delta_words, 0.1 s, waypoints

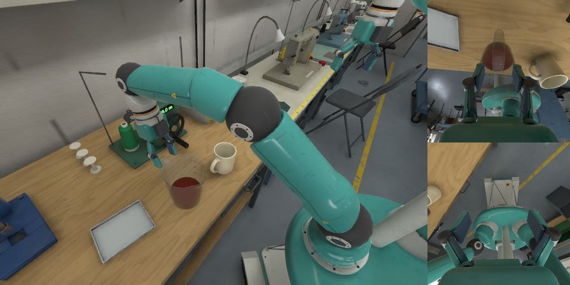R 430 238 583, 0 100 0, 99 0 11, 96. L -126 438 382, 20 97 -14, 56 0 83, 50. Camera 589, 3 70 72, 100 -4 0

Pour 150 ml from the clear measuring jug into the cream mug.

R right 0 L right 6 down 27 near 4 cw 1
